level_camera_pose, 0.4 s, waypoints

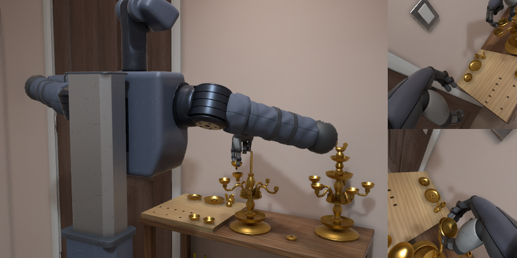R 163 293 1474, -4 100 0, -3 0 100, 37, tips 15 20 124, 24 72 125, 6 72 125, -10 42 56, -22 42 51. L -175 186 1587, 0 100 0, -84 0 -54, 47, tips 15 -16 124, 24 -78 126, 7 -77 125, -10 -40 66, -22 -39 59. Base. Camera 529, 0 12 99, 100 0 0
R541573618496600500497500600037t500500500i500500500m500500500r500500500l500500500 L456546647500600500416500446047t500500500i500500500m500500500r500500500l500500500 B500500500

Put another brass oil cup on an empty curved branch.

R568572618495600499497500600022t501508499i499496500m500497499l501499501 Lr500500499
